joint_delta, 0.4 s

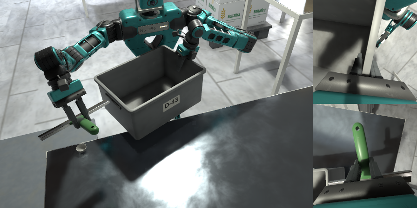R joints 94 37 -44 44 -113 97 -23, 644 -383 1103, 46 21 -86, 42 -91 0, 28. L joints 75 37 -57 128 -76 99 -67, 288 70 971, -16 -28 -95, -38 90 -21, 20. Torso joints 128. Camera 1256 -281 1671, -72 17 -67, 27 96 -6

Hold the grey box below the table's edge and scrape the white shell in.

R499502501504501501502472 L513326448413456477412482
